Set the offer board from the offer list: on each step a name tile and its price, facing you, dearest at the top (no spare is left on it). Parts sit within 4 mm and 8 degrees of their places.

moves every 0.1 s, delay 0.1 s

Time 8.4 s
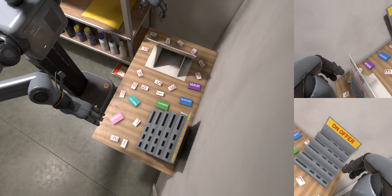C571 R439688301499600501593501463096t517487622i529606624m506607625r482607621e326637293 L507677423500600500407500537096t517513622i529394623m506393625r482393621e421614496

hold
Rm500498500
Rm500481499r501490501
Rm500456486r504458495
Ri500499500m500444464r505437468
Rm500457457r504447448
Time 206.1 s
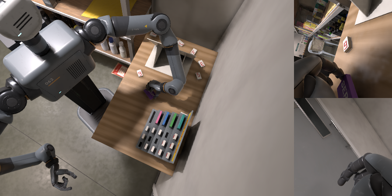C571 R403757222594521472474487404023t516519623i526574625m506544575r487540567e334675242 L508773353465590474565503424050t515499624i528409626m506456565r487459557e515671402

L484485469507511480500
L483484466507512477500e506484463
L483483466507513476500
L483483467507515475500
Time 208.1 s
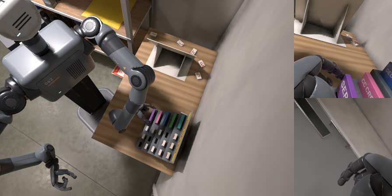C571 R403757222594521472474487404023t516519623i526574625m506544575r487540567e335675242 L508769315579553468468491406050t515499624i528409626m506455563r487458557e496673334

hold
hold
L500503500499501499500
L500506500498501498500
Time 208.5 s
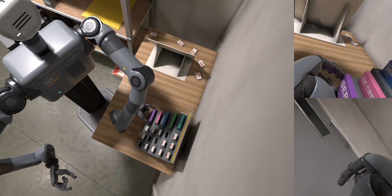C571 R403757222594521472474487404023t516519623i526574625m506544575r487540567e335675242 L508770315579552468467491406050t515499624i528409626m506455563r487458557e496673334

L500506500
L500504500
L500504500
L500504501
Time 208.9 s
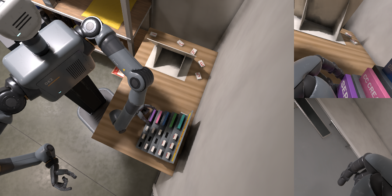C571 R403757222594521472474487404023t516519623i526574625m506544575r487540567e335675242 L508772315579551466466490406050t515499624i528409626m506455563r487458557e495676333

L500503501
hold
hold
hold
L499502500
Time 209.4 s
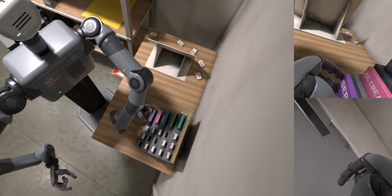C571 R403757222594521472474487404023t516519623i526574625m506544575r487540567e335675242 L508773315579551466466490406050t515499624i528409626m506455563r487458557e494677333

L500504500
L500504500
L500503500t503487501i499513500r500499500
Lt501496500i500504500r500499500
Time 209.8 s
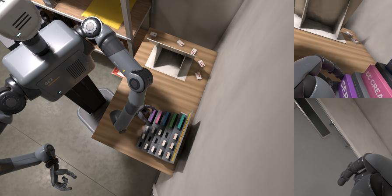C571 R403757222594521472474487404023t516519623i526574625m506544575r487540567e335675242 L508775315579551466467490406050t515499624i528409626m506455563r487458557e494678333

L500500501t500501500i500499500r500501500
L500498501i500499500r500501500
L499496501t500502500i500498500
L495493503
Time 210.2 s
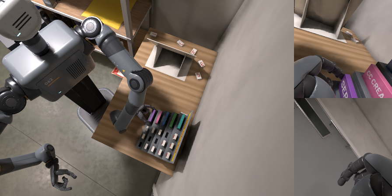C571 R403757222594521472474487404023t516519623i526574625m506544575r487540567e335675242 L508775315579551466466490406053t515501624i528407626m506455563r487458557e494678333

L492489506
L494483513502502503500
L500479520503503507500t502499500m500501512r500502510
L510476527505505510500t502494500i500506500
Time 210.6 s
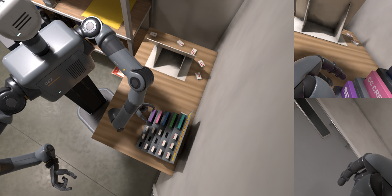C571 R403757222594521472474487404023t516519623i526574625m506544575r487540567e335675242 L506770318578552466465491407055t515502624i528406626m506455563r487458557e496674334

L518476532508506512500t501490500i499510500
L525477535511507514500t500490500
L529479536514507516500t500490499i499509499e526457553
L532484534517508516500t500491500i499509500e526470566
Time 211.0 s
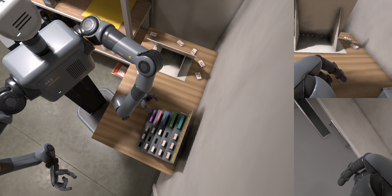C571 R403757222594521472474487404023t516519623i526574625m506544575r487540567e335675242 L512761331564569466458494409042t517493624i527415626m506456575r487460566e506655345

L534490533518508515500t500501500i500500499e521483570
L536496531519508513500t500496500i499505500m500500499r500499499e514493565
L538500530521509511500t500501500i500503500r500499500e508502555
L539505528521510510500t500498500i499505500e505508548
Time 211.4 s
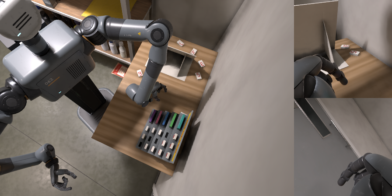C571 R403757222594521472474487404023t516519623i526574625m506544575r487540567e335675242 L526757345544588480448507415034t517488624i527420625m506456575r487460566e515646374

L540507527520510510500t500496500r500500501e502512540
L542510529519510509500i500504500e500512533
L543511530517510508500t500489499i499511498m500500498r500500498e499508523
L545510529515510508500t500500499i500501500m500500501r500501500e499505514
